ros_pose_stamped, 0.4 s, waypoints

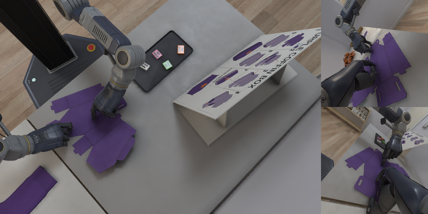R 454 -85 0, 1 7 -100, 5 100 7, 31, tips 16 15 107, 16 77 107, 6 43 74, -10 40 66, -21 39 60. L 473 104 8, 27 -9 -96, -7 99 -11, 0, tips 33 -78 95, 29 -108 122, 5 -40 64, -10 -38 59, -22 -37 55. Base. Camera 758 126 916, -22 14 -97, 54 84 0
right_pose: {position: {x: 0.4543, y: -0.0848, z: 0.0001}, orientation: {x: 0.023, y: 0.999, z: 0.034, w: 0.002}}
right_gripper: {position: 0.0305}
right_thumb: {thumb_x: 0.0157, thumb_y: 0.0147, thumb_z: 0.1075}
right_index: {index_x: 0.0161, index_y: 0.0769, index_z: 0.1073}
right_middle: {middle_x: 0.0064, middle_y: 0.0435, middle_z: 0.0744}
right_ring: {ring_x: -0.0100, ring_y: 0.0404, ring_z: 0.0662}
right_little: {little_x: -0.0215, little_y: 0.0393, little_z: 0.0598}
left_pose: {position: {x: 0.4731, y: 0.1036, z: 0.0077}, orientation: {x: -0.044, y: 0.989, z: -0.050, w: 0.135}}
left_gripper: {position: 0.0000}
left_thumb: {thumb_x: 0.0330, thumb_y: -0.0782, thumb_z: 0.0946}
left_index: {index_x: 0.0286, index_y: -0.1079, index_z: 0.1224}
left_middle: {middle_x: 0.0054, middle_y: -0.0402, middle_z: 0.0643}
left_ring: {ring_x: -0.0099, ring_y: -0.0378, ring_z: 0.0585}
left_little: {little_x: -0.0221, little_y: -0.0371, little_z: 0.0545}
base: {forward: 0.0000, left: 0.0000, turn_left: 0.000}

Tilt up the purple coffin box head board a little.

right_pose: {position: {x: 0.4546, y: -0.0742, z: 0.0223}, orientation: {x: 0.021, y: 0.999, z: 0.036, w: 0.000}}
right_gripper: {position: 0.0273}
right_thumb: {thumb_x: 0.0160, thumb_y: 0.0178, thumb_z: 0.1064}
right_index: {index_x: 0.0158, index_y: 0.0772, index_z: 0.1070}
right_middle: {middle_x: 0.0058, middle_y: 0.0435, middle_z: 0.0729}
right_ring: {ring_x: -0.0102, ring_y: 0.0398, ring_z: 0.0660}
right_little: {little_x: -0.0209, little_y: 0.0394, little_z: 0.0590}
left_pose: {position: {x: 0.4717, y: 0.1094, z: -0.0057}, orientation: {x: -0.042, y: 0.990, z: -0.018, w: 0.130}}
left_thumb: {thumb_x: 0.0329, thumb_y: -0.0781, thumb_z: 0.0945}
left_index: {index_x: 0.0280, index_y: -0.0826, index_z: 0.1264}
left_middle: {middle_x: 0.0053, middle_y: -0.0400, middle_z: 0.0650}
left_ring: {ring_x: -0.0100, ring_y: -0.0378, ring_z: 0.0584}
left_little: {little_x: -0.0215, little_y: -0.0370, little_z: 0.0555}
base: {forward: -0.0002, left: -0.0004, turn_left: 0.000}
